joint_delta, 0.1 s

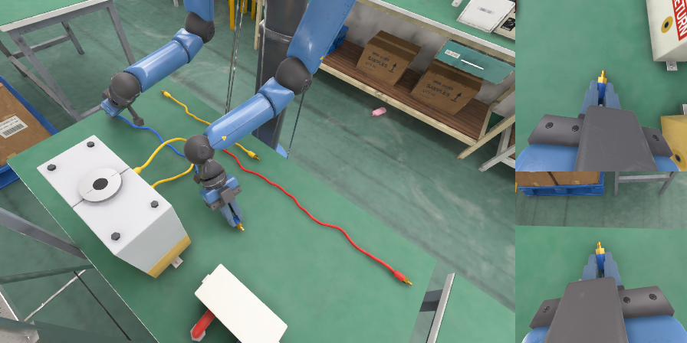R joints 9 -3 90 -40 -81 85, 407 -411 28, 0 -64 -77, -100 -1 0, 15. L joints -23 17 65 -40 -83 95, 550 173 28, 25 59 -77, 92 -40 0, 14. Torso joints 805. Base. Camera 767 294 663, -52 -18 -84, -45 89 8

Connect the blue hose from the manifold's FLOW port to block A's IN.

R469455585502466478485 L510455608513495402486 B500500500
